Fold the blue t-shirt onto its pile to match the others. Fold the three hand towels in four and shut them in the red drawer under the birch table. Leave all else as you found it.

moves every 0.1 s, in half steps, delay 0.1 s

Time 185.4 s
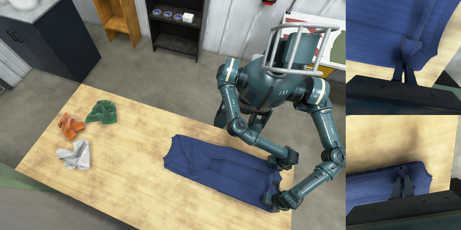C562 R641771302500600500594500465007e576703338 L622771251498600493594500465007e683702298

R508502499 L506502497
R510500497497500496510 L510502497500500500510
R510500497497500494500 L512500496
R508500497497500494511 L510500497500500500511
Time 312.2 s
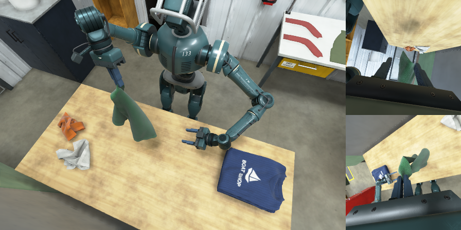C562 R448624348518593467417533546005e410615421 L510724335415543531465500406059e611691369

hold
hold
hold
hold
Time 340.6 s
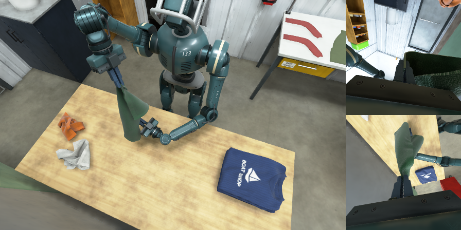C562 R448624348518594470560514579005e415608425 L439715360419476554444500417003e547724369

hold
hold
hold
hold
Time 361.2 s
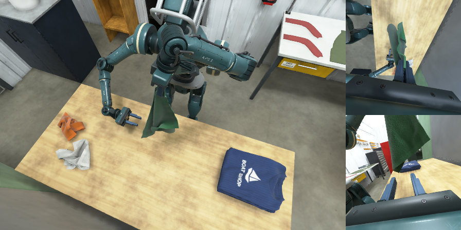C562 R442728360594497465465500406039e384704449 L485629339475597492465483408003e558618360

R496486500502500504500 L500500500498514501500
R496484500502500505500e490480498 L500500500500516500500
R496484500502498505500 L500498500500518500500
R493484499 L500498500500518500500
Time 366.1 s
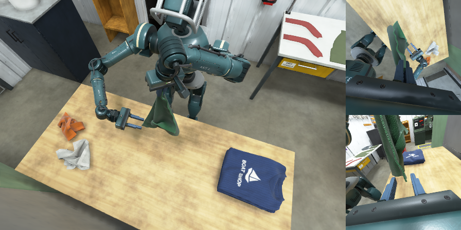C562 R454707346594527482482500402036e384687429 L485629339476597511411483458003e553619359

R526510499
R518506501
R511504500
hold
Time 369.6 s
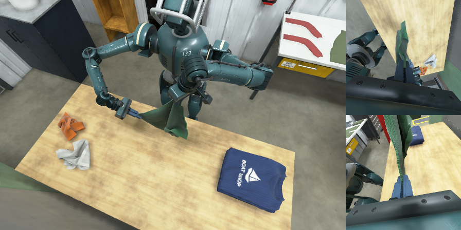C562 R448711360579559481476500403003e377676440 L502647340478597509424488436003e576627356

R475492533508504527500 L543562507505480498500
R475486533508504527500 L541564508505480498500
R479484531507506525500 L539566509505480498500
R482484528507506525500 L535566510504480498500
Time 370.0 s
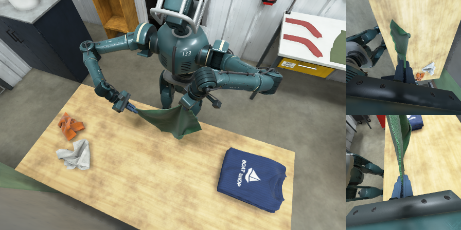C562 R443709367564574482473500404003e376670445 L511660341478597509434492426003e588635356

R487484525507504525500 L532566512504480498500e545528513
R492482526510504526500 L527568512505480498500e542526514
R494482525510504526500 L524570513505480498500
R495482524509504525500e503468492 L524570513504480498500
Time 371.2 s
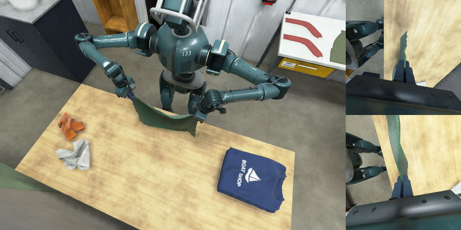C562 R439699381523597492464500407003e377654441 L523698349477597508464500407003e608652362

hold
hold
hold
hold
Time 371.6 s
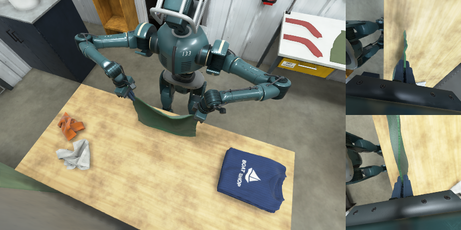C562 R439699381522597492465500406003e377654441 L523699349477597508464500407003e608652363

L500500500
hold
hold
hold
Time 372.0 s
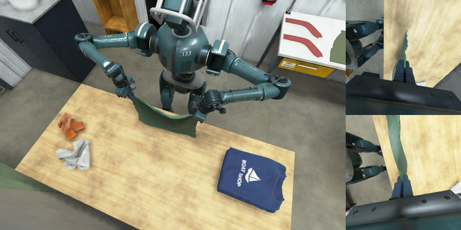C562 R439699381523597492465500406003e377654441 L523699349477597508464500407003e608652363

hold
hold
hold
hold
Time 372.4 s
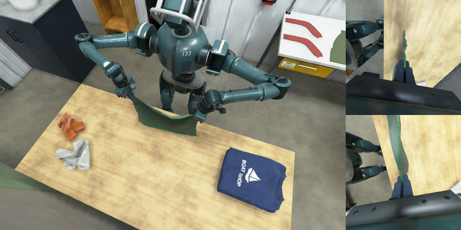C562 R439699381523597492465500406003e378654441 L523699349477597508464500407003e608652363

hold
hold
hold
hold
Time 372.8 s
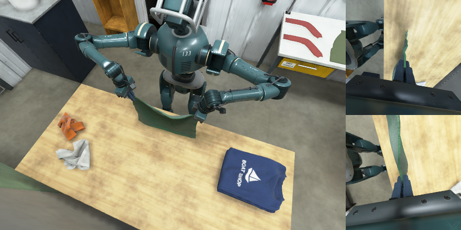C562 R439699381523597492465500406003e378654441 L523699349477597508464500407003e608652363

hold
hold
hold
hold
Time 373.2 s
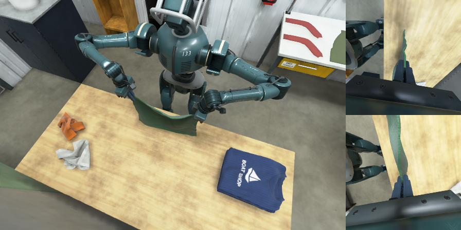C562 R439699381523597492465500406003e378654441 L523699349477597508464500407003e608652363

hold
hold
hold
hold
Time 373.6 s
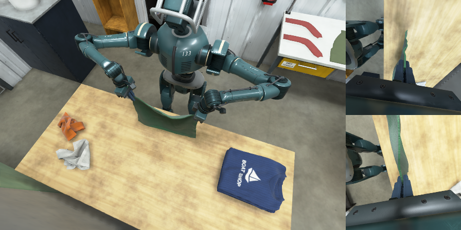C562 R439699381523597492465500406003e378654441 L523699349477597508464500407003e608652363

hold
hold
hold
hold
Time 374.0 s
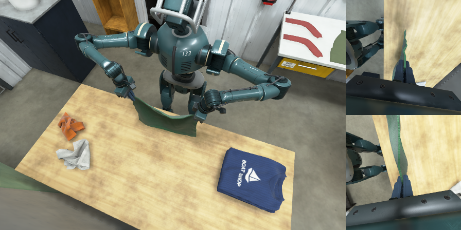C562 R439699381523597492465500406003e378654441 L523699349477597508464500407003e608652363

hold
hold
hold
hold
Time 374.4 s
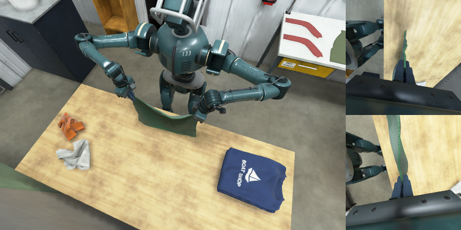C562 R439699381523597492465500406003e378654441 L523699349477597508464500407003e608652363

hold
hold
hold
hold
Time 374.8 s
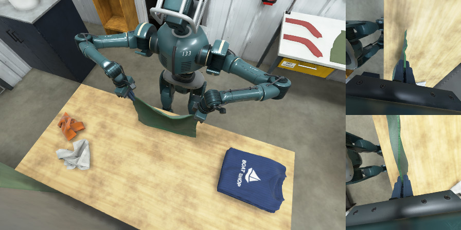C562 R439699381523597492465500406003e378654441 L523699349477597508464500407003e608652363

hold
hold
hold
R502506504 L503508501
R501516506 L503516503
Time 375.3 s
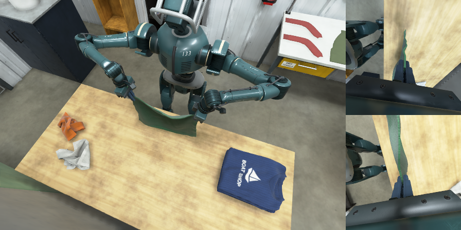C562 R439699381523597492465500406003e378654441 L523699349477597508464500407003e608652363

R499526507 L506526504
R497534508 L506534504502498499500
R496540506 L505540502
R496542502 L505542498e503506503
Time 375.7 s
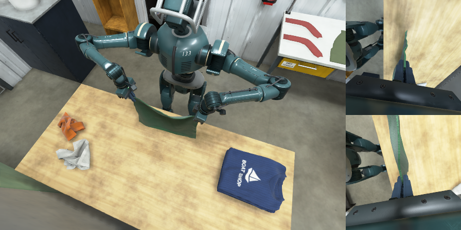C562 R439704382522597492465500406003e377656442 L524704349477597509464500407003e609655363

R494542492 L501542488
R491542484 L495542480
R488538474e501510488 L490540474
R485538467498502501500e502510486 L490538467
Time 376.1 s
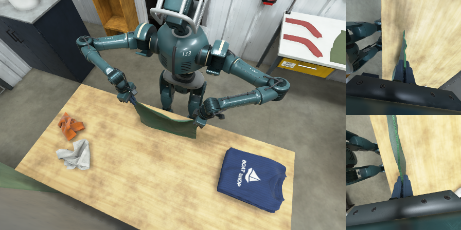C562 R438713381523597492465500406003e377660442 L524713347478597509465501406003e609656363

R486532465e503510483 L488532464
R486530465e506506480 L486530465
R485528463e507508477 L485528463
R485526461e507508477 L485526461
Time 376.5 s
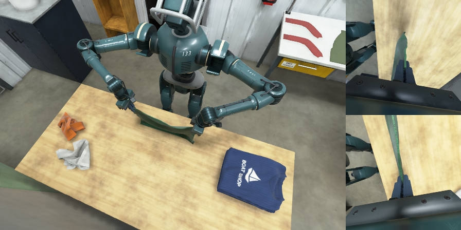C562 R435720373522597491464500407003e378662438 L522720340478597509465501406003e605658359

R485526461e507514477 L485524461
R485528463e509510476 L485526463
R486528465e509512476 L486528465
R486528465 L486530465
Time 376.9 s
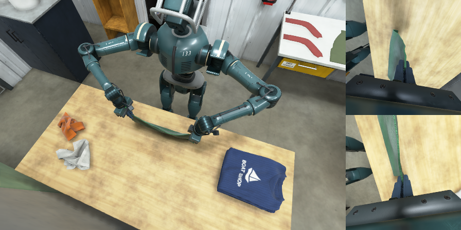C562 R432726365523597491464500407003e379664433 L519726332478597509464501407003e599660355

R487530466 L486530465
R487534466 L487534466
R487532466 L488532468
R488534468 L488532468
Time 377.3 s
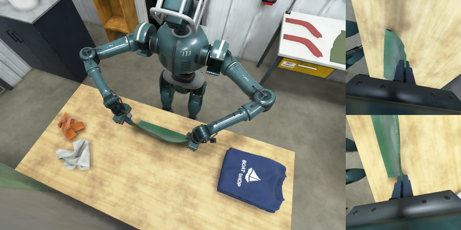C562 R429732358523597491464500407003e381667428 L516732325478597509465501406003e594662352

R486534469498500501500 L488534468
R486536469 L488534468
R488536468 L488536468
R489536470 L489536470
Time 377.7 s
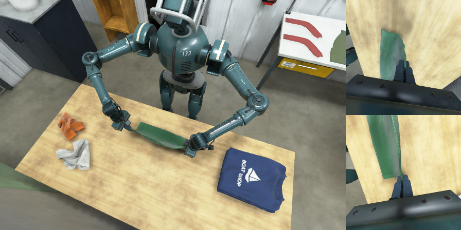C562 R426740351523597491464500407003e384671423 L513740318478597509464501407003e588666349

R490532474 L488532474
R490530478 L492528477
R494520483 L494522483
R495514489 L495516489
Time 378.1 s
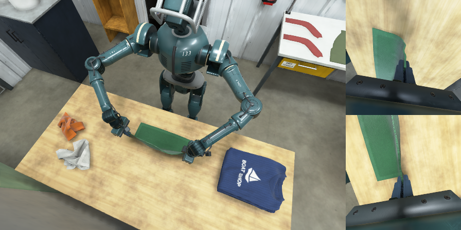C562 R424747345523597491464500407003e387675419 L511747312478597509465501406003e583670347

R498508495 L498508495
hold
R500500500
hold
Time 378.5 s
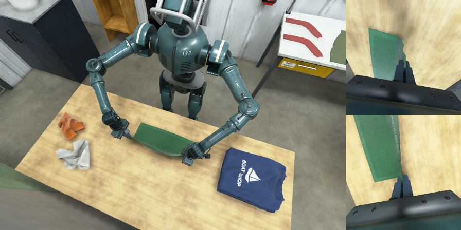C562 R424749344523597491464500407003e388676418 L511749311478597509465501406003e581671346

hold
hold
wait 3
R502500499e501516502
Re500532509
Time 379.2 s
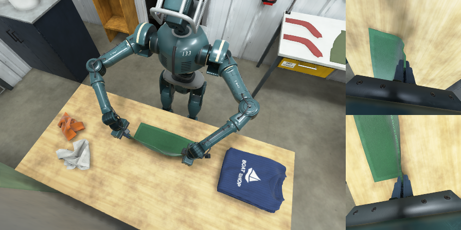C562 R424749344523597491464500407003e388676418 L511749311478597509465501406003e581671346

R500500500500500500500e502546510 Le500494500
Re505550511
R502500499e509554511
Re512552508
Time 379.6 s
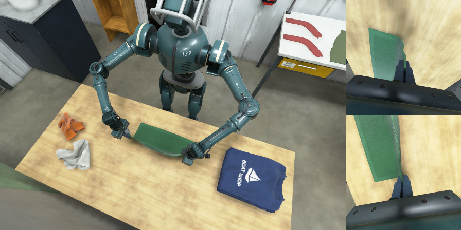C562 R424749344523597491464500407003e389685420 L511749311478597509465501406003e581671346

Re514548507
R499500498e517548508
Re520550506
R502500499e524550505
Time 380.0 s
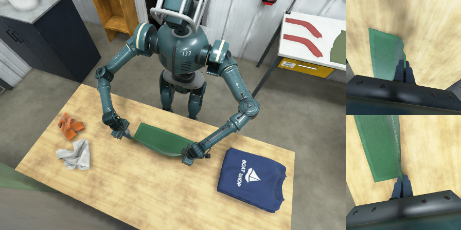C562 R424749344523597491464500407003e392695421 L511749311478597509465501406003e581671346

Re526546504
R502498499e531546501
Re533546500
R500500500498500501500e526536504 L501502502498500501500
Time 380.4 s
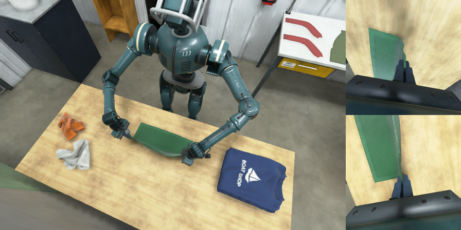C562 R424749344523597491464500407003e397705422 L511749311478597509465501406003e581671346

R502502504495500502500e509522511 L505502506495500502500
R502504510491500504500e496512520 L509504511491498504500
R504506518489500505500 L513506518489498505500
R505508522485498505500 L514508522485498505500
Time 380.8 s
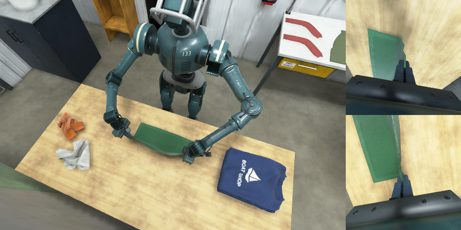C562 R424749345521597487465495407003e400711424 L512750312476597504465496406003e584670347

R509510525483498506500 L517510523483498506500
R510512526481498506500 L517512528481498506500
R510514526481498506500 L515514528482500508500
R509516529483498506500 L515516528482500508500
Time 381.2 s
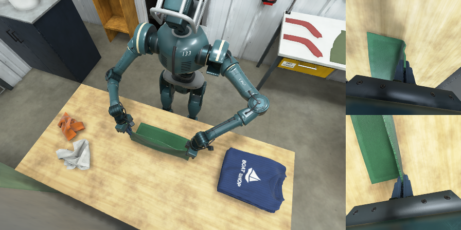C562 R425752350516595475466482408003e397714434 L515752318472596492466482408003e592670351

R509516529483500506500 L515518528481500506500
R509518529483500506500 L512520527481500506500
R511520528483500506500 L512522527484500507500
R511522528483500506500 L512522527484500507500
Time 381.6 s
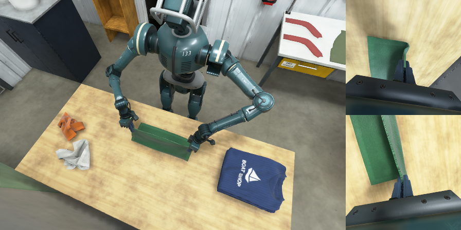C562 R427755357512592463468469411003e394716445 L518756324467592479467468411003e600672355

R511522528483500506500 L512522526483500506500
R511522528481500506500 L512522526483500506500
R510522526481500506500 L511522524483500506500
R508524527483500506500 L511524524482500508500
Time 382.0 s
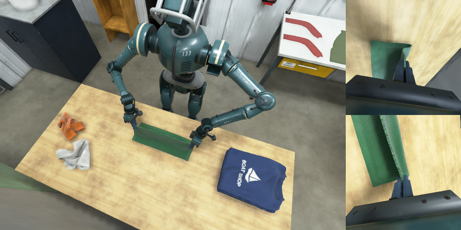C562 R429760362508587452469456416003e394718456 L521761329463587468469456415003e605676359

R509524525483500506500 L511524524482500508500
R509524525483500506500 L510524522483500506500
R511524524483500506500 L508524523483500506500
R509522520485498505500e522518543 L508524518485500505500
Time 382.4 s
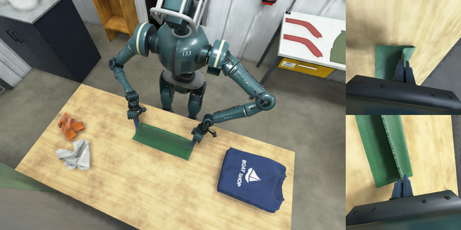C562 R431766368504581441471444422003e394719466 L523766334459581458472445422003e609682364

R508516512489498505500e533528540 L506516513489500505500
R505510506493500503500e550538537 L504512509491500504500
R517496490490498502500e599568539 L503510507493500503500
R513496490488498503500e665592549 L503512507494500501500
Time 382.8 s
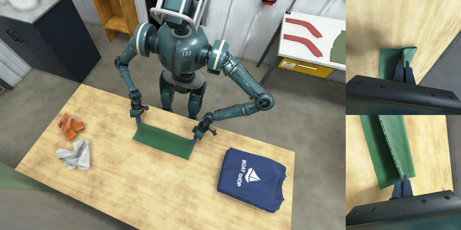C562 R432769370503576435474438426003e401724474 L524769337457576451474438426003e611687367

R493512510493504503500e712586551 L503512507492500501500
R482526523494506507500e727558536 L504516509491500504500
R490528522494504507500e665522520 L505520511491500504500
R500526515492502506500e581500518 L505522511491500504500
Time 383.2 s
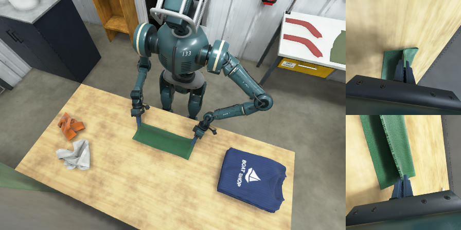C562 R433772372501572431475433430003e440740483 L525772339455572447475433430003e611690368

R502526510491502504500e531494521 L502524510493500503500
R504524509492502501500e523496518 L502524510493500503500
R504518505494500501500e516496510 L503518507494500501500e494512501
R503512503495500502500 L504512505496500500500
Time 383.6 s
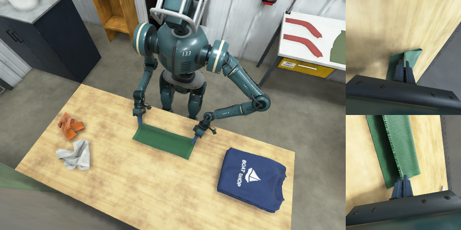C562 R433777375499569427476429434003e452740487 L525777341454568443476429434003e611694370

hold
L500502500
hold
hold
hold
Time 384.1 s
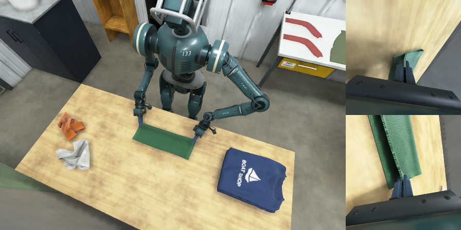C562 R433778375498567426477428435003e453739488 L525778341454568443476428435003e610695370

L498500496
L499500492
L498500490
L496500491
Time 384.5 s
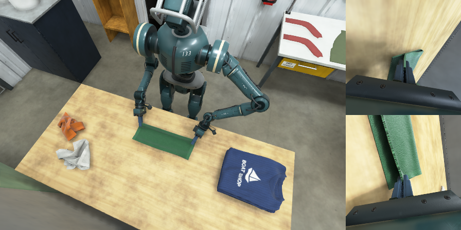C562 R433778375498567426477428435003e453739488 L525778340454568443476428435003e610695370

L496500491
L497500493
hold
L499500498
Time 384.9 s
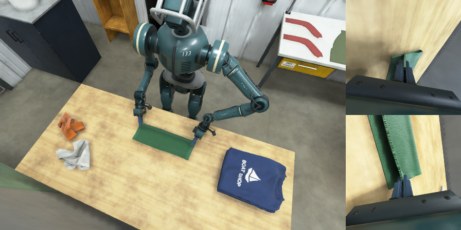C562 R433778375498567426477428435003e453739488 L524778339454568443476428435003e609695369

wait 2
R500498500500500500514 L500498500498500501514
hold
R500498500 L500498500
R500498500 L500498500
